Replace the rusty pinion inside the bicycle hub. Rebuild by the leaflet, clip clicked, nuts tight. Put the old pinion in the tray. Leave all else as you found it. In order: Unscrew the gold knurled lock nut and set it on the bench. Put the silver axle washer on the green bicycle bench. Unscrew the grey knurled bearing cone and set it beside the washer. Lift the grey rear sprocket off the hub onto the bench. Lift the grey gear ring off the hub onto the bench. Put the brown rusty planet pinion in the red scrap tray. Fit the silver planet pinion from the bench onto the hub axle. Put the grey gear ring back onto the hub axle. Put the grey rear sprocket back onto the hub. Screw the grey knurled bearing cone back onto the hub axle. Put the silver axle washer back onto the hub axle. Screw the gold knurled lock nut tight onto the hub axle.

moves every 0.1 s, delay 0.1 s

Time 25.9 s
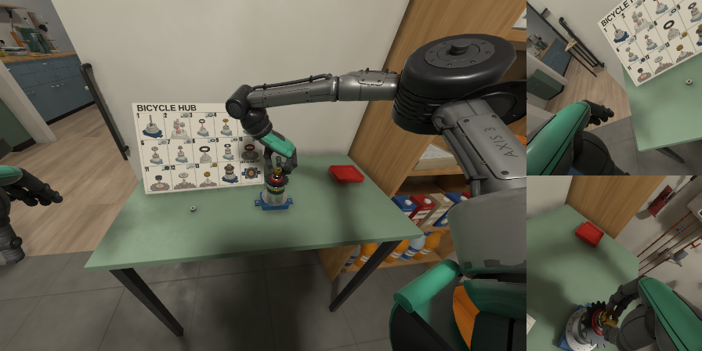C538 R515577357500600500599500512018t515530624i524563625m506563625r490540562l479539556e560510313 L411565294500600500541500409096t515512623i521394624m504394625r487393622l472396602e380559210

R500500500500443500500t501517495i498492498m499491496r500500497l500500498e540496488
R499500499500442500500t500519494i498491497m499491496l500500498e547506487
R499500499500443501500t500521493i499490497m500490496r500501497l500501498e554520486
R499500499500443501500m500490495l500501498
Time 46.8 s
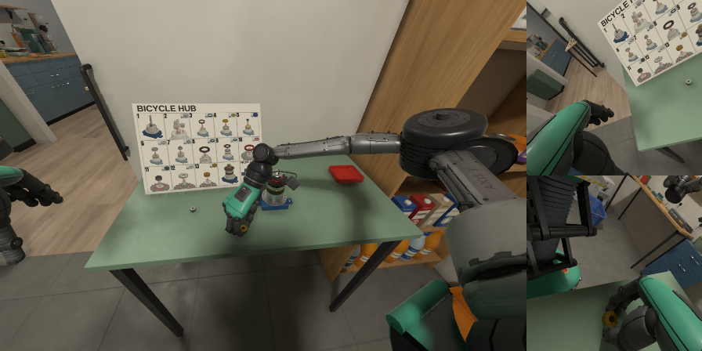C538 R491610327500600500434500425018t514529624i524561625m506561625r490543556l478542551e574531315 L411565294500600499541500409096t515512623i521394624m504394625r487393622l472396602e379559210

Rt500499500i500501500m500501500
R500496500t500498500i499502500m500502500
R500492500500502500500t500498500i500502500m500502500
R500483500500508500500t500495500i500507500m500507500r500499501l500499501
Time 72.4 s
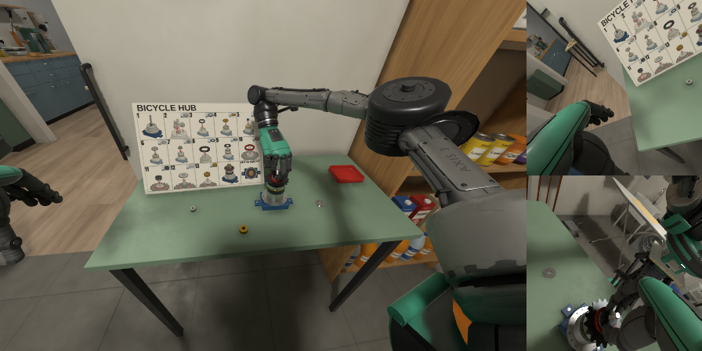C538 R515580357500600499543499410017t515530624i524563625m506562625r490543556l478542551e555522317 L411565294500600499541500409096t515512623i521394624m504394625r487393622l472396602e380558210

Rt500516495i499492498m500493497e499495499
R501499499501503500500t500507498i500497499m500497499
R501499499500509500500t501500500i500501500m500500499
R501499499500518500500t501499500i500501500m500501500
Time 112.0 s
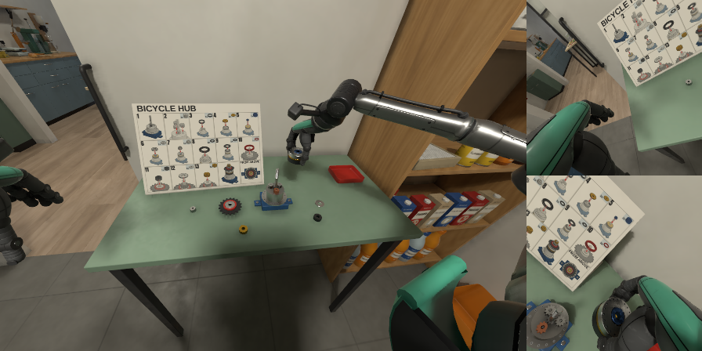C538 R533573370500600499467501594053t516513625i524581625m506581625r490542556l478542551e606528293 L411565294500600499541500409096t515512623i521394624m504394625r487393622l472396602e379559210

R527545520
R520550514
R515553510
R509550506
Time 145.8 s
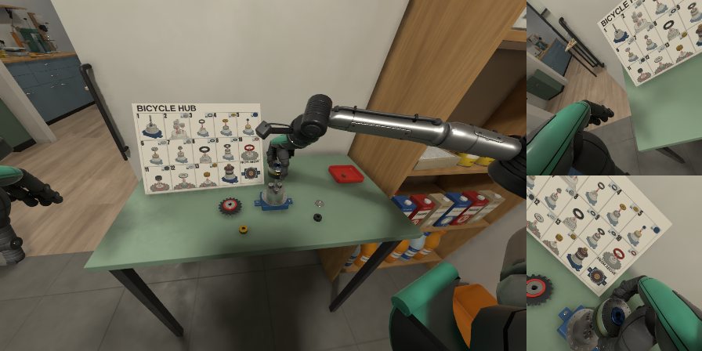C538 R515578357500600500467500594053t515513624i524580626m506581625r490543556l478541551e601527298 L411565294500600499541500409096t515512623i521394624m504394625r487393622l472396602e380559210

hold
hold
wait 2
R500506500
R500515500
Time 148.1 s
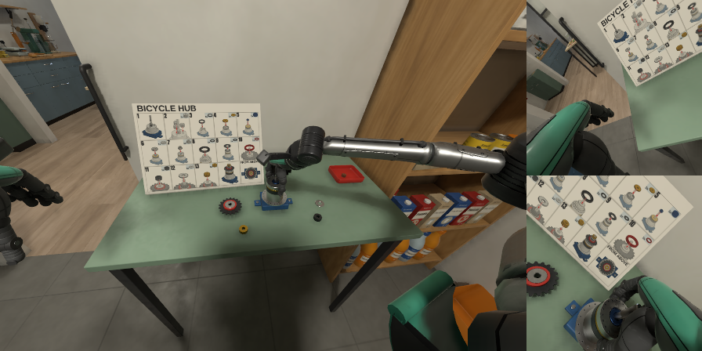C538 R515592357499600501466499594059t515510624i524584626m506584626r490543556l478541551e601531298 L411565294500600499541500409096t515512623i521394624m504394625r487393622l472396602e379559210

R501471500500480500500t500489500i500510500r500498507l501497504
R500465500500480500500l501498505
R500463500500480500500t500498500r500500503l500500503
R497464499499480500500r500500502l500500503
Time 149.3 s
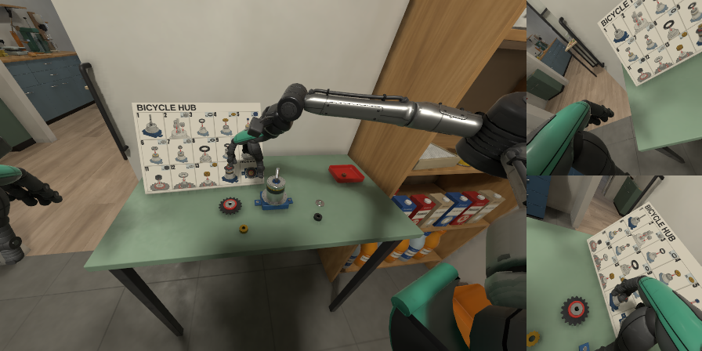C538 R489574351500600500416500554084t515497625i524596626m506596626r490541566l478539560e589522307 L411564294500600500541500409096t515512623i521394624m504394625r487393622l472396602e380558210

R479549495500489501500
R486550496500489501500e484516510
R493543498501489501500
R497531500501490501500
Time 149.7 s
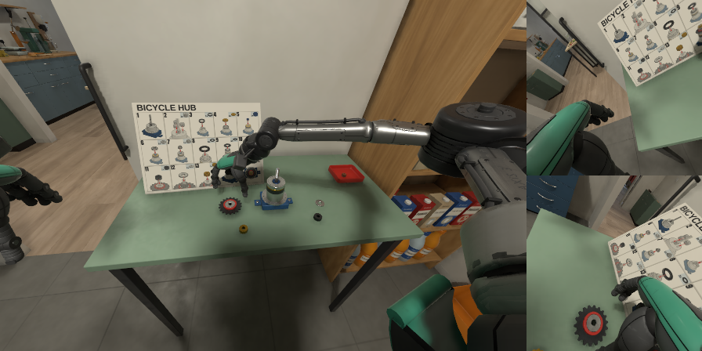C538 R479593349500600500408500540084t515497625i524596626m506596626r490541566l478539560e580528312 L411564294500600500541500409096t515512623i521394624m504394625r487393622l472396602e380558210

R500517500
R500506500500498501500
hold
R501499500500500500500
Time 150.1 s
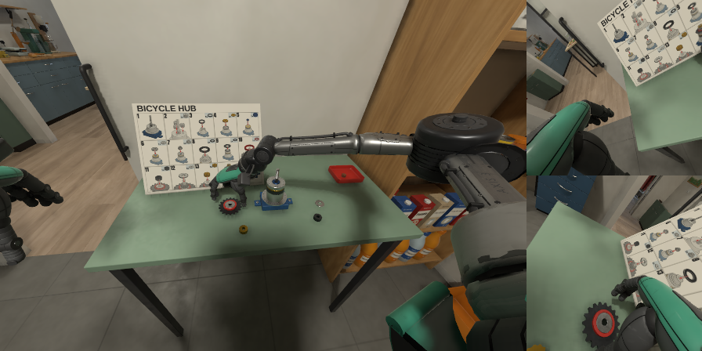C538 R478602349499600500405499531084t515497625i524596626m506596626r490541566l478539560e578532314 L411565294500600499541500409096t515512623i521394624m504394625r487393622l472396602e380559210

hold
hold
R500509499
R500518498
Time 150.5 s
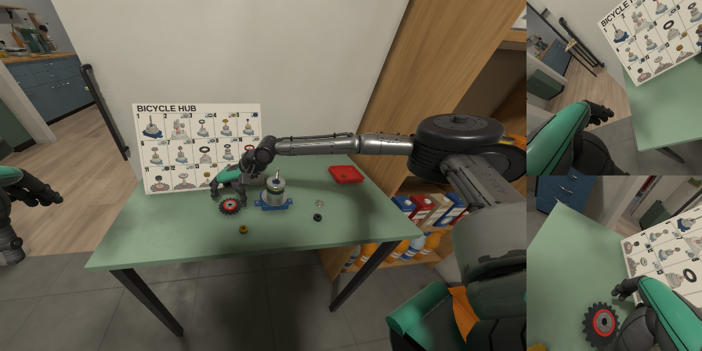C538 R479602349499600500405499531084t515497625i524596626m506596626r490541566l478539560e578532314 L411565294500600500541500409096t515512623i521394624m504394625r487393622l472396602e380559210

R500521498
R501516500
R500509500
hold
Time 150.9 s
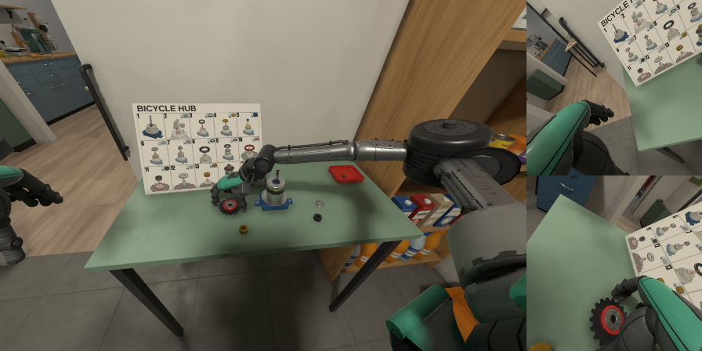C538 R479609348499600500405499531084t515497625i524596626m506596626r490541566l478539560e577535314 L411565294500600499541500409096t515512623i521394624m504394625r487393622l472396602e380559210

Rm501501500
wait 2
R500500499
R500498499
hold
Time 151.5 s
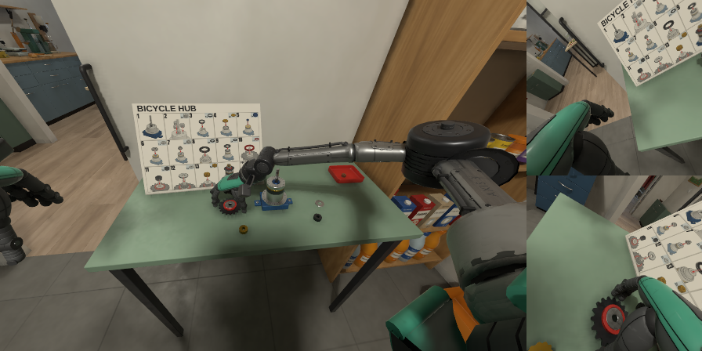C538 R479610348499600500405499531084t515497625i524596626m507596625r490541566l478539560e577535314 L411565294500600499541500409096t515512623i521394624m504394625r487393622l472396602e379559210

hold
hold
Rt500505500i499496500m500494500
Rt500511500i499491500m500489500
Rt500511500i500490500m500488500
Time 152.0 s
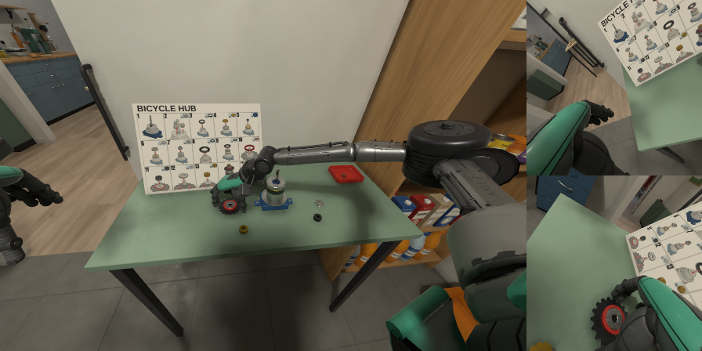C538 R479609348499600500405499531078t515500625i524593626m507593625r490541566l478539560e577535314 L411565294500600500541500409096t515512623i521394624m504394625r487393622l472396602e380559210

Rt500509500i500491500m500495500
Rt500502500i500503500m500499500
Rt500507501i500502500m500497500r500500498l501501498
Rt500510500i499499500m500495499r500500497
Rt500509500i500497500r500500497l501501497
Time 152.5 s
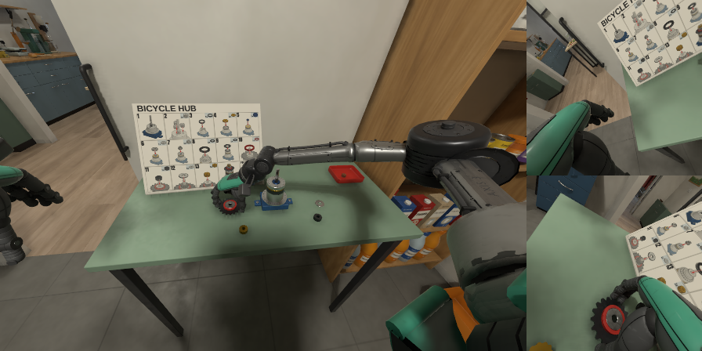C538 R479609348499600500405499531069t515505625i524589626m507589626r490541564l479539559e577535314 L411565294500600500541500409096t515512623i521394624m504394625r487393622l472396602e379559210

R500498500t500509500i500497500m500494499r500500497
R500496500i500497500m500493500r500500497l500500498
R501489500r500500497l500500498e502493499
R501481500r500500497l500500498
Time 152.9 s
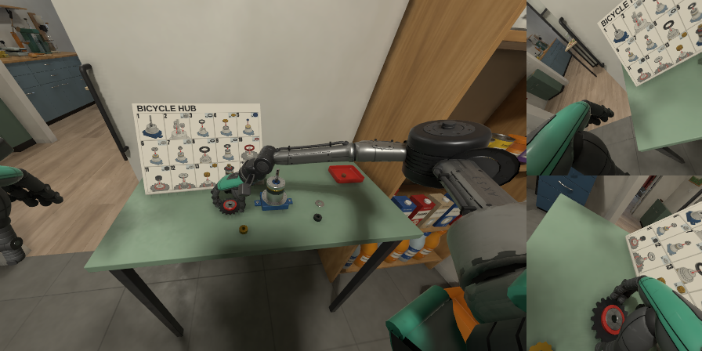C538 R479609348499600500405499531068t515505625i524588626m507589625r490541561l479540556e577535314 L411565294500600499541500409096t515512623i521394624m504394625r487393622l472396602e380559210

R502469500
R505457501r500501497l500501498
R510449502
R516447503e516483490
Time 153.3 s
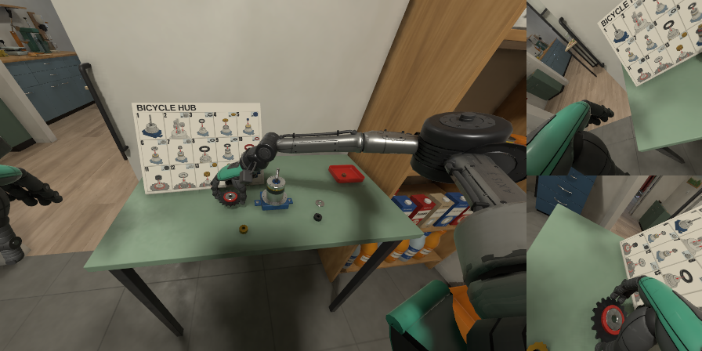C538 R480597348499600500405499531068t515505625i524588626m507589626r490541558l479540553e580530313 L411564294500600499541500409096t515512623i521394624m504394625r487393622l472396602e380558210

R522450504r499501499l500501498
R528453506
R536461508
R542466511
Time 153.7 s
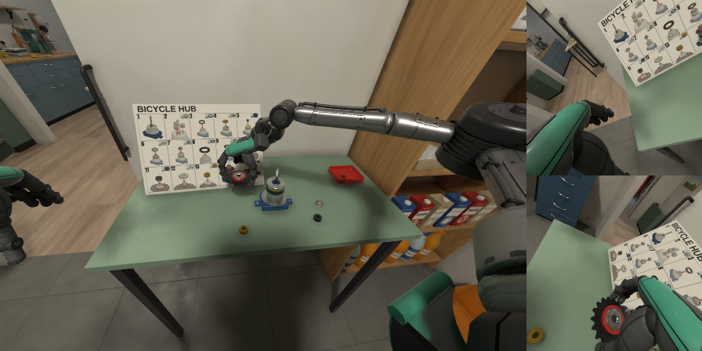C537 R490576351498600501405498531068t515505625i524588626m507589626r490542556l478542551e590526307 L411565294500600499541499409096t515512623i521394624m504394625r487393622l472396602e380559210

R547476512
R550487512
R544498510
R531508507
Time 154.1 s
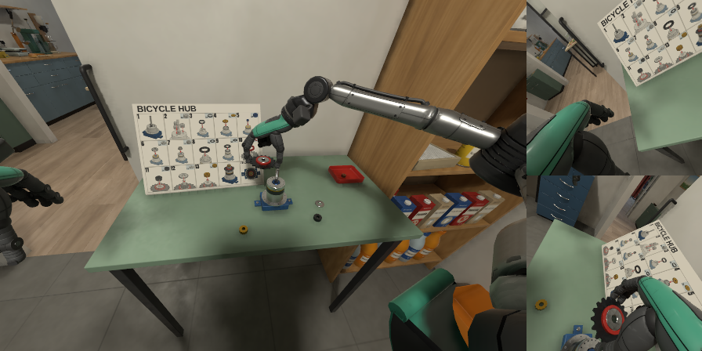C538 R506568355498600500405498531068t515505625i524588626m507589626r490542556l478542551e598528301 L411565294500600499541499409096t515512623i521394624m504394625r487393622l472396602e380559210

R517510504
R507506502
hold
hold
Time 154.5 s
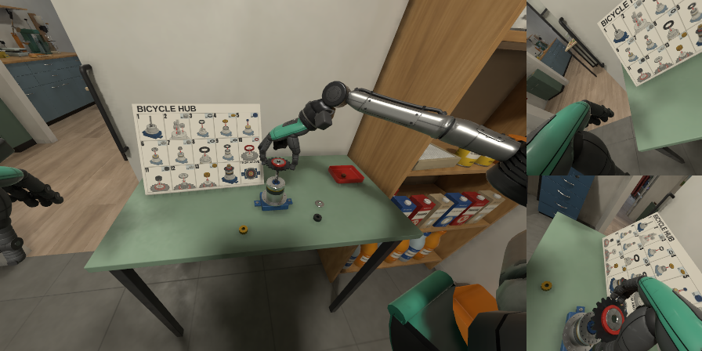C538 R515571357498600500405499531068t515505625i524588626m507589626r490542556l478542551e602530297 L411565294500600499541500409096t515512623i521394624m504394625r487393622l472396602e379559210

R500499499
hold
R500500499
R500501498
R500503498
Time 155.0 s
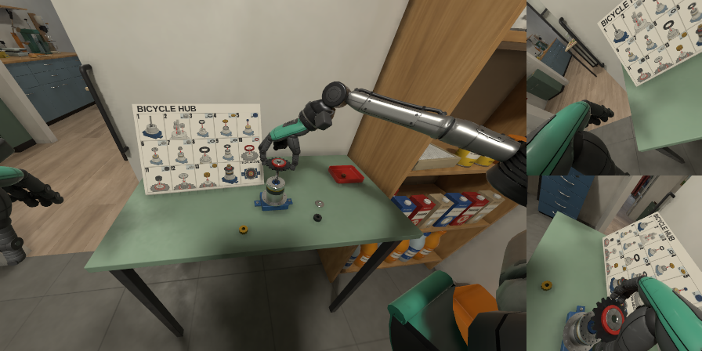C538 R515571357499600500405499531068t515505625i524588626m507589626r490542556l478542551e602530297 L411565294500600499541500409096t515512623i521394624m504394625r487393622l472396602e379559210

R500504499
R500504499t499509500m500493499r500501499
R500504499
hold
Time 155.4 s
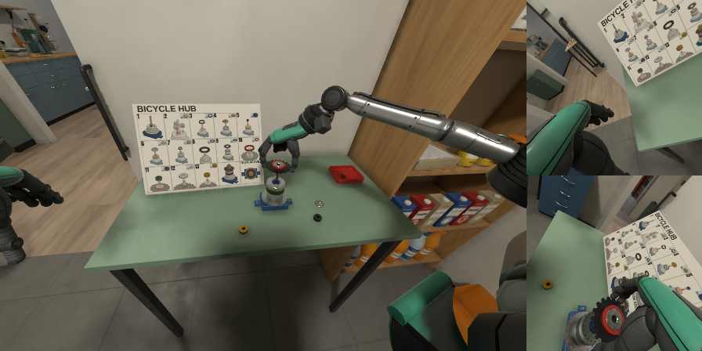C538 R515573356499600500405499531068t515505625i524588626m507589626r490543556l478542551e603531297 L411565294500600499541500409096t515512623i521394624m504394625r487393622l472396602e379559210

hold
hold
R500508500
R500518500e501501500
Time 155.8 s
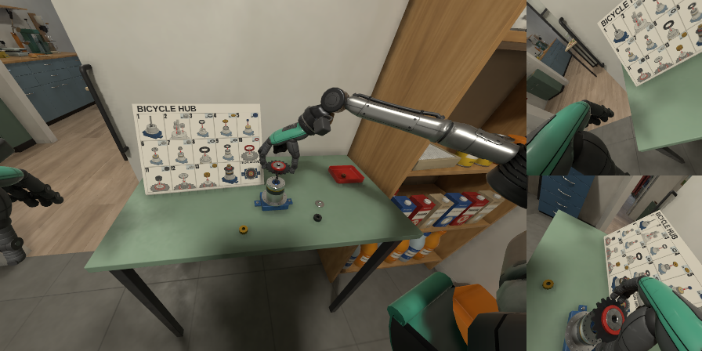C537 R515575356499600500405499531068t515505625i524588626m507589626r490543556l478542551e603531297 L411565294500600500541500409096t515512623i521394624m504394625r487393622l472396602e380559210

R500523500e502501499
R500520500501499500500
R500516499
R500511499
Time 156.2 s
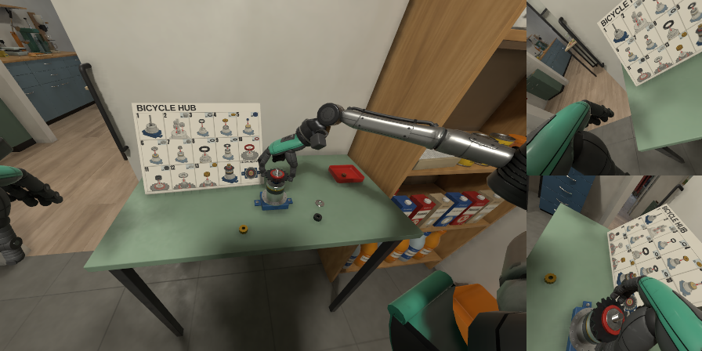C538 R515582356499600500405499530068t515505625i524588626m507589626r490543556l478542551e603531297 L411564294500600499541499409096t515512623i521394624m504394625r487393622l472396602e380558210

hold
R500501500
hold
hold
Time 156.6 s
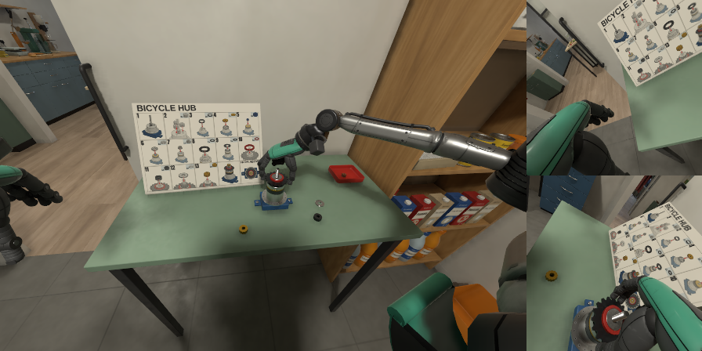C538 R515585356499600501405499530068t515505625i524588626m507589626r490543556l478542551e603532297 L411564294500600500541500409096t515512623i521394624m504394625r487393622l472396602e379558210

hold
R500499499500501499500t500505500i500499500m500497499
Rt501500500i500500501m500499500
R500499500499501499500t500499500i500501500m500501500
R500499500t500498500i500502500m500502500
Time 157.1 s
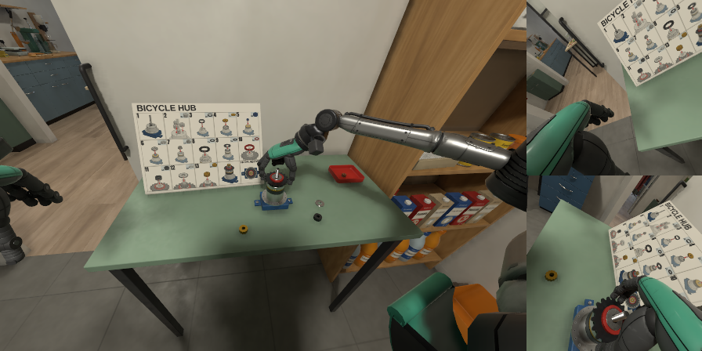C538 R515585356500600500405500531070t515505625i524589626m507589625r490543556l478542551e603532297 L411564294500600499541500409096t515512623i521394624m504394625r487393622l472396602e380558210

R500496500t500498500i500503499m500502500
R500492500500499500500t500497500i500503500m500503500
R500486500500492500500t500495500i500505500m500505500r500499504l500499503
R500480499500484500500
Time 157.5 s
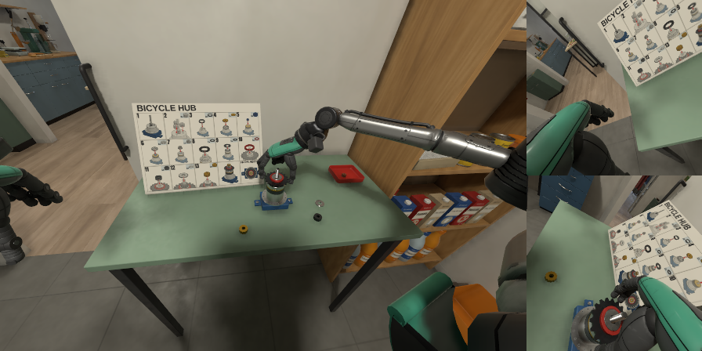C538 R515583356500600500405500530077t515501625i524592626m507593625r490543556l478542551e602532298 L411564294500600500541500409096t515512623i521394624m504394625r487393622l472396602e380559210

R500473499500480500500r500498507l501498506
R500469500500481500500i500501500l501499503
R500478500500488500500r500501503l500500503
R500491499500495500500r500500502l500500502
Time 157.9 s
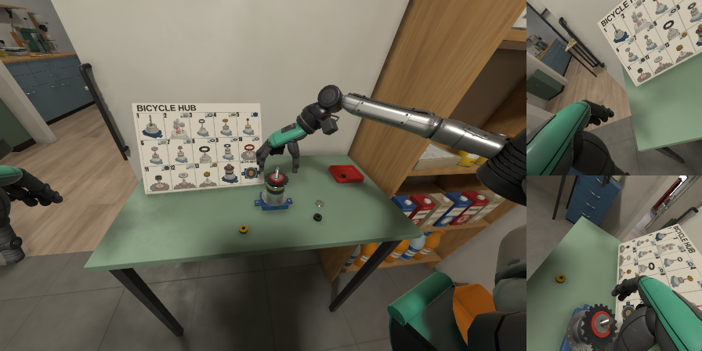C538 R515573356500600500400500508083t515498625i524596626m507596625r490541563l478540556e600530300 L411564294500600499541500409096t515512623i521394624m504394625r487393622l472396602e380559210

Rr500500502
R500500500
R501499500t500502500i500499500m500497500r500499502l501499502
R509496496500499500500t500508500i500493500m500492500
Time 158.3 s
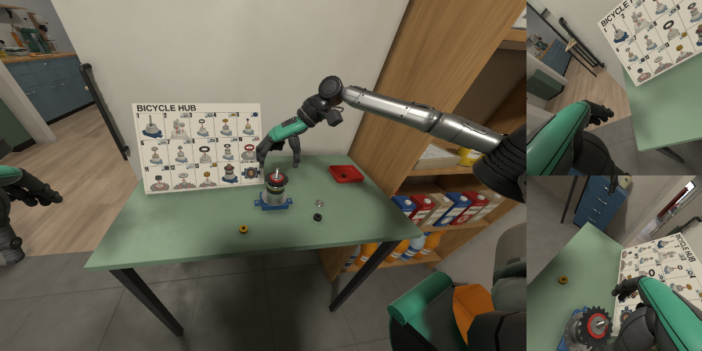C538 R515571356500600500400500503083t515498625i524596626m507596625r490541565l478540558e599529301 L411564294500600500541500409096t515512623i521394624m504394625r487393622l472396602e379559210

R519494491500498500500t500511500i500490500m500488500
R533500486500497500500t500511500i500490500m500488500
R543509481500497500500t500510500i500490500m500488500
R547520479500497500500t500510500i500490500m500488500
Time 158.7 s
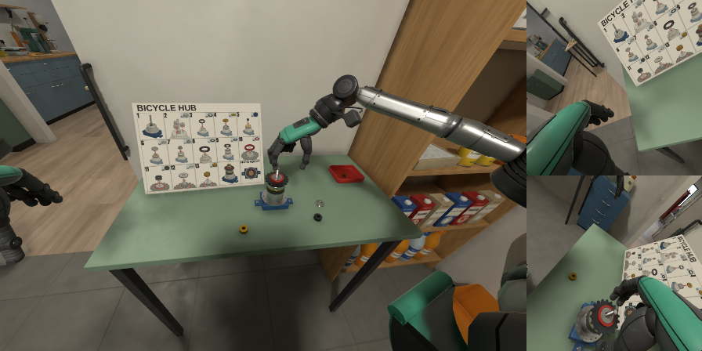C538 R525571352500600500400500500059t515510625i524585626m507582625r490540566l479539560e604531296 L411565294500600500541500409096t515512623i521394624m504394625r487393622l472396602e380558210

R545528480499497500500t500509500i500489500m500495500
R541535482499497500500t500509500i500494500m500494500
R536540485499497499500t500503500i500494500
R529545488500497499500t500503500
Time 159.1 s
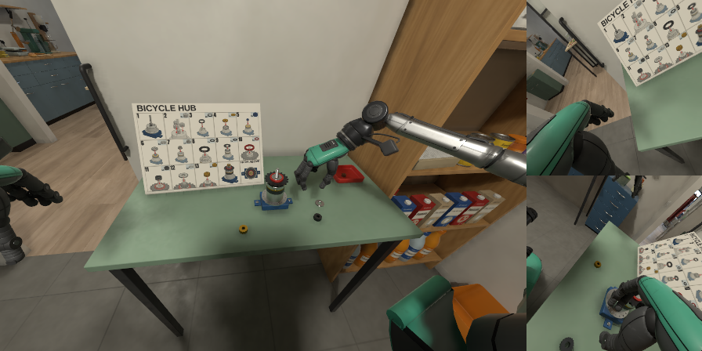C538 R542583344500600500400500496037t515521625i524573626m507572626r490540566l479539560e614537282 L411564294500600500541500409096t515512623i521394624m504394625r487393622l472396602e379559210

R521547491500497500500t500504499i500495499m499498499r500500499l500500499
R513541494500497500500t500502500i500499500m499500500
R506531497500497500500i500501500
R502516499m500501500
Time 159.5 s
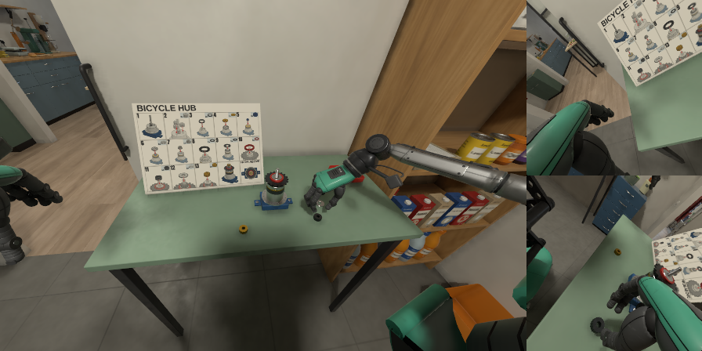C538 R550600340500600500400500492031t515524624i524569626m506570625r490540566l479539559e617539276 L411564294500600500541500409096t515512623i521394624m504394625r487393622l472396602e379559210

Rl500500501
Rr500500501
hold
R500501500
R500508500
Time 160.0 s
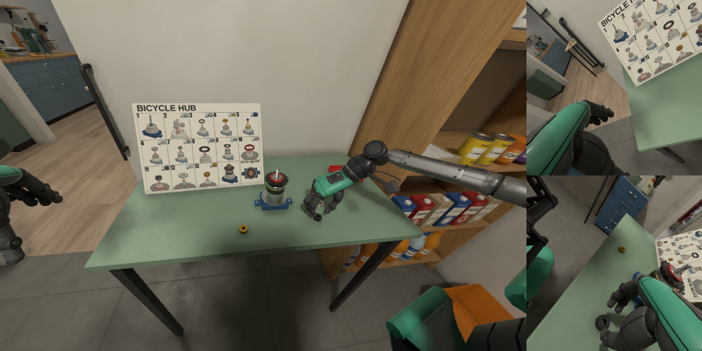C538 R550603340500600500400500491032t515523625i524571626m506571625r490540566l478539560e617539277 L411564294500600500541500409096t515512623i521394624m504394625r487393622l472396602e379558210

R500515500
R500517500
R500514499
R500507500500500500500
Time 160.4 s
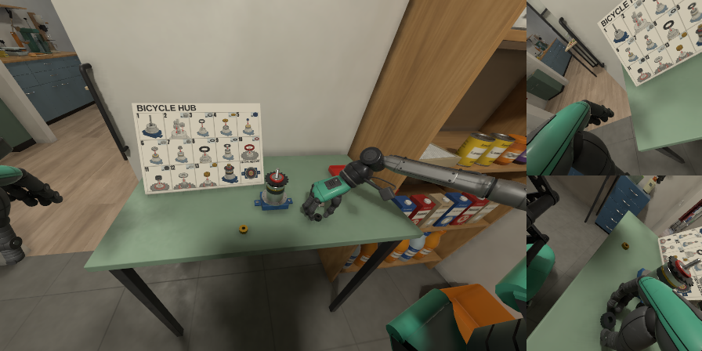C538 R550608340500600500400500491032t515523625i524571626m506571625r490540566l478539560e617540278 L411564294500600500541500409096t515512623i521394624m504394625r487393622l472396602e380558210

hold
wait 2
Rt500506500i500494500m500496500
hold
Rt500507499i500494499m500496500
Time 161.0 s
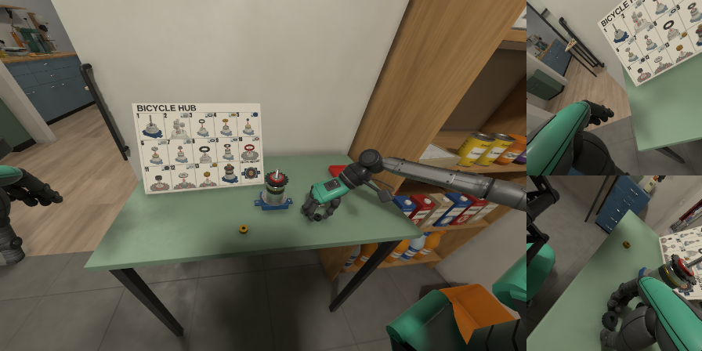C538 R550609340500600500400500491031t515524625i524569626m506570625r490540566l478539560e616540278 L411564294500600500541500409096t515512623i521394624m504394625r487393622l472396602e380559210

Rt500507499i500494499m500496500
Ri500495500m500496500
Rt499500500i500501500m500495500
Rt500501500i499500500m501500500
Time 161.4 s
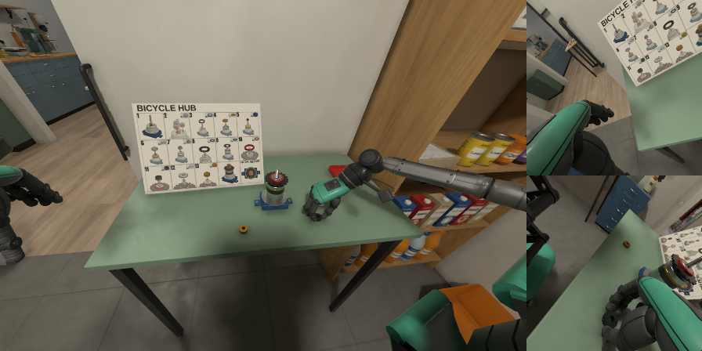C538 R550609340500600500400500491020t515528625i524562625m506564625r490540566l478539560e616540278 L411564294500600500541500409096t515512623i521394624m504394625r487393622l472396602e380559210

Rt501508498i499496499m500498499r500500499l501500499
Rt501515495i499493498m500495497r500500497l501500497
Rt502519494i499492497m499493497
R500500499t501517495m500493497r500500497l501500497
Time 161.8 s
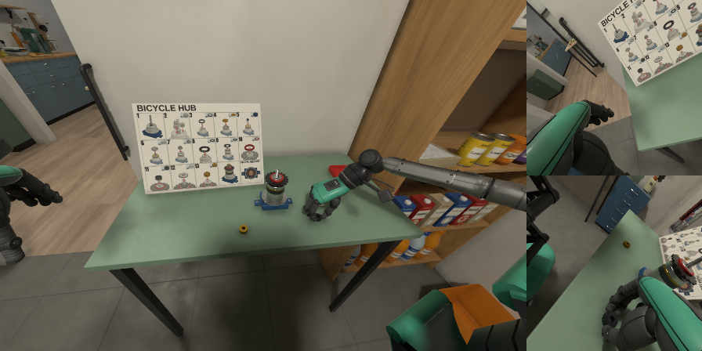C538 R550609340500600500400500491018t515530624i524562625m506563625r490540564l479539558e616540278 L411564294500600500541500409096t515512623i521394624m504394625r487393622l472396602e379559210

R500497499i499491497r500500497l501501497
R500491500500496500500r500500497
R499482501500488500500m500492497r500500497l500500498
R497471502500482500500i498492498r500500497l500500498
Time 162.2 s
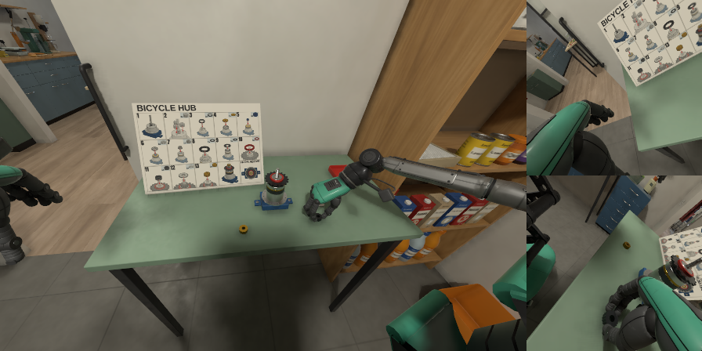C538 R550608340500600500401500489017t515530624i524562625m506563625r490540561l479540555e616540278 L411564294500600499541500409096t515512623i521394624m504394625r487393622l472396602e379558210

R493459503500479500500
R488452505500479500500
R483450507499479500500t502516495r500501498l500501498
R476453511499480499500
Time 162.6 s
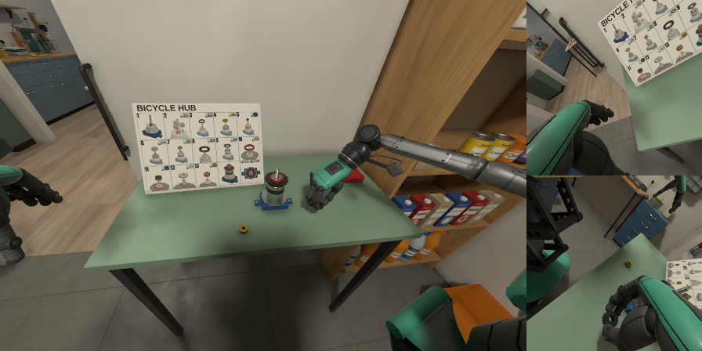C538 R548593341500600501407500463018t515530624i524562625m507563625r490540559l479540553e613538284 L411564294500600500541500409096t515512623i521394624m504394625r487393622l472396602e379558210

R470457514500480499500
R464463516500480500500r500501499l500501499e463483539
R460468518500479500500
R457475519500479500500
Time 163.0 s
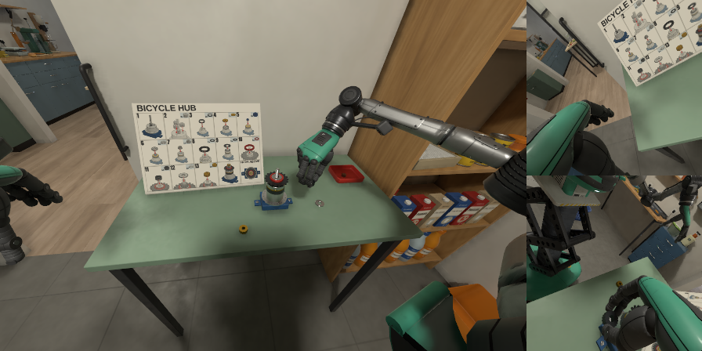C538 R536576347500600500422500438018t516530624i524562625m507563625r490541557l478541551e601533298 L411564294500600499541500409096t515512623i521394624m504394625r487393622l472396602e379558210

R455484519500480500500r499502500
R460495517500480500500
R471504513500480499500
R484508508501475499500
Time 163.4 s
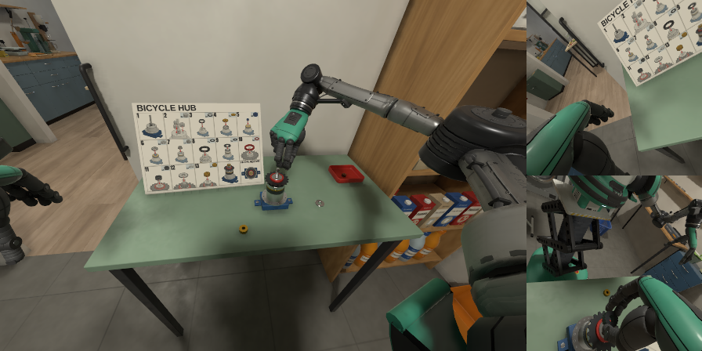C538 R519569354500600500443499418018t516530624i524562625m507563625r490543556l478541551e580528312 L411564294500600499541500409096t515512623i521394624m504394625r487393622l472396602e380558210

R494505503501467500500e465497510
R498502500500461500500e467488505
R499500499500462500500e468472501
R499500499500463500500e468462496 Le500500499
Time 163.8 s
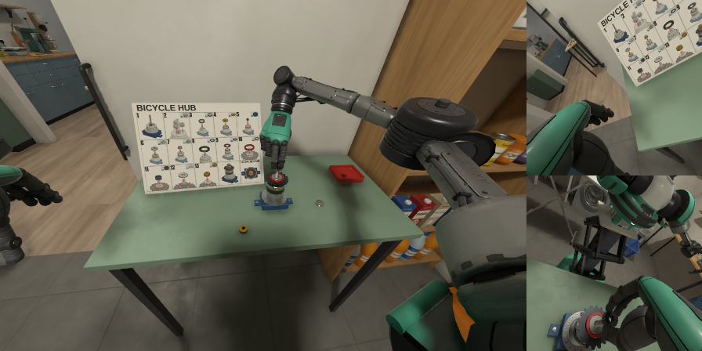C538 R515571356500600500483500401018t516530624i524562625m507563625r490543556l478541551e565527317 L411564294500600499541500409096t515512623i521394624m504394625r487393622l472396602e379558210

R501498500500462500500e468461492
R502499500500463500500e472471493
R501499500500476500500
hold
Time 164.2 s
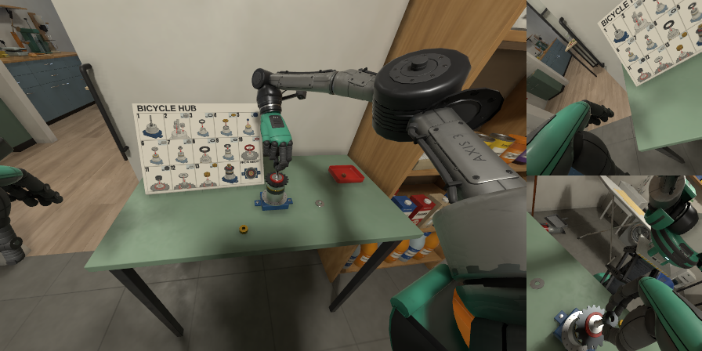C538 R515571357500600500535500406018t516530624i524562625m507563625r490543556l478541551e552513315 L411565294500600500541500409096t515512623i521394624m504394625r487393622l472396602e380559210

hold
hold
hold
hold
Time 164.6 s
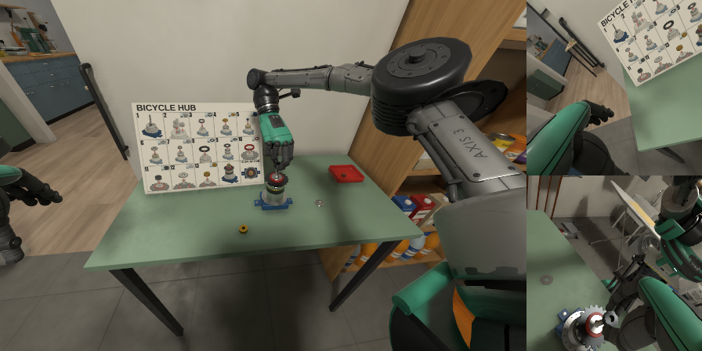C538 R515571356500600500543500410018t516530624i524562625m507563625r490543556l478541551e551512315 L411564294500600499541500409096t515512623i521394624m504394625r487393622l472396602e379559210

hold
R500500499
hold
hold
R500500500
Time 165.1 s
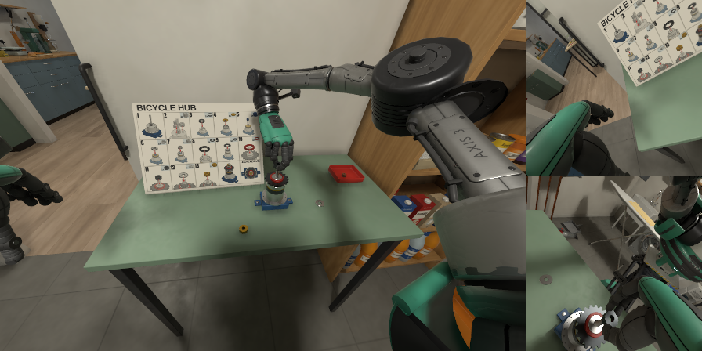C538 R515571356500600500543500410018t516530624i524562625m507563625r490543556l478541551e551512315 L411564294500600500541500409096t515512623i521394624m504394625r487393622l472396602e380559210

R501501501
R501503502
R501504502
R500505501
R500504500e502504501
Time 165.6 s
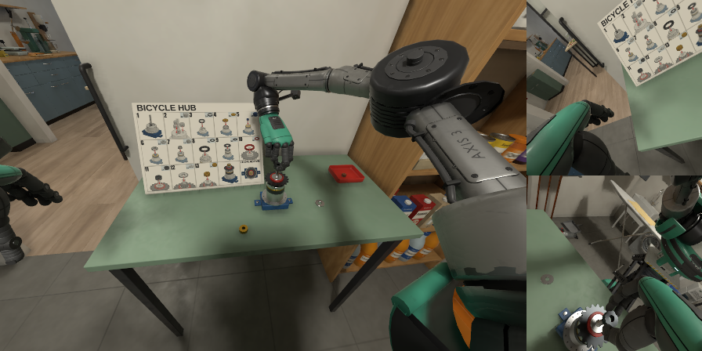C538 R515572357500600500542500409018t516530624i524562625m507563625r490543556l478541551e551513315 L411564294500600499541500409096t515512623i521394624m504394625r487393622l472396602e380559210

R500504500e504506501
Re503506502
hold
R500500500
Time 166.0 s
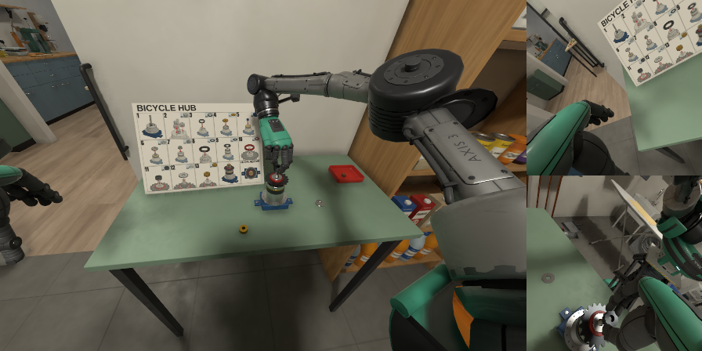C538 R515574357500600500543500409018t516530624i524562625m507563625r490543556l478541551e552515316 L411564294500600500541500409096t515512623i521394624m504394625r487393622l472396602e380559210

hold
Rt502518495i498490497m499492497r500500499
R500505499t502519494i498489496m499491496
R500511500t502520494
